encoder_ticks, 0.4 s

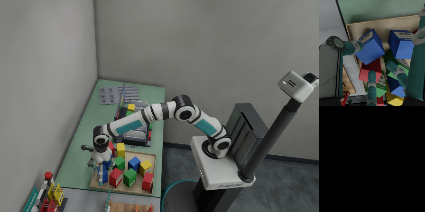R joints -2 42 76 0 62 167, 703 26 132, 0 0 -100, -96 -27 0, 58, tips 0 -37 147, 110 -36 132, 22 30 147, -22 30 147, -113 -37 129. Torso joints 683. Base. Camera 654 774 1228, -21 -73 -65, -98 16 13
2022,2523,2911,2048,2755,3943,58,0,-37,147,110,-36,132,22,30,147,-22,30,147,-113,-37,129,683,0,0,2048

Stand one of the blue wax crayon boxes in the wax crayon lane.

2024,2522,2913,2048,2753,3939,59,0,-38,147,114,-37,128,22,30,147,-22,30,147,-113,-37,130,683,0,0,2048
